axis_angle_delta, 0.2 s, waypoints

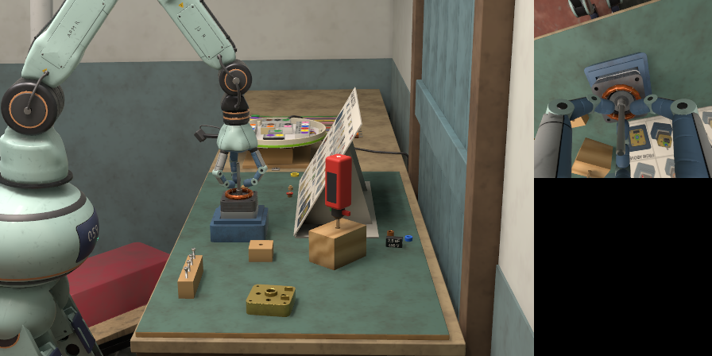R 422 63 125, 0 0 -100, 70 72 0, 24, tips 0 -21 132, 17 9 132, -17 10 132. Base. Camera 614 -1718 693, -7 95 -29, 100 6 -2

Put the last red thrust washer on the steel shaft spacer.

position: -1.1 2.9 1.2; rotation: 0.00 0.00 -1.00 4.5; gripper: 2.8; thumb: 0.0 -0.1 0.0; index: 0.2 0.2 0.1; middle: -0.2 0.2 0.0
base: 0.0 0.0 0.0
